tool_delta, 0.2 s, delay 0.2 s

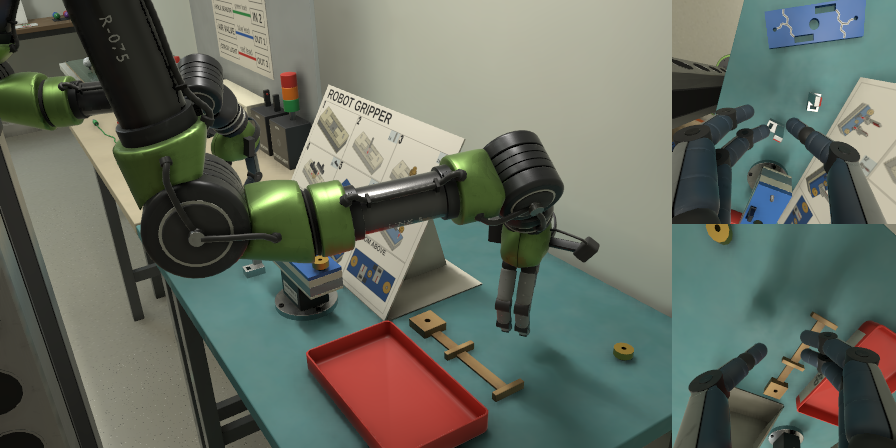R 207 501 706, -1 100 0, -45 -1 -89, 36, tips 0 -27 146, 12 26 146, -12 26 147. L -212 461 1041, -15 99 6, 69 6 72, 25, tips 0 11 146, 12 -40 147, -12 -23 147. Base. Camera 584, -3 45 89, 100 7 0

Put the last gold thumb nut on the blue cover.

R587460520501502514499t500500500i500501499m500500500 L500500500500500500499t500500500i500500500m500501501 B500500500
